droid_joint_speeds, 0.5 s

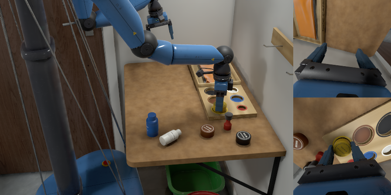R joints -1 23 57 0 -80 25, 562 -208 48, 0 1 -100, 42 91 1, 54. L joints 5 -4 115 3 -101 77, 437 235 174, 17 -3 -98, -97 15 -18, 93. Torso joints 778. Base. Camera 32 -1314 862, 17 82 -54, 97 -22 -4

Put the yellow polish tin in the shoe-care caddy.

[0.00, 0.02, -0.11, 0.00, 0.09, 0.00, 0.53, 0.00, 0.00, 0.00, 0.00, 0.00, 0.00, 0.01, 0.000, 0.000, 0.000, 0.000]
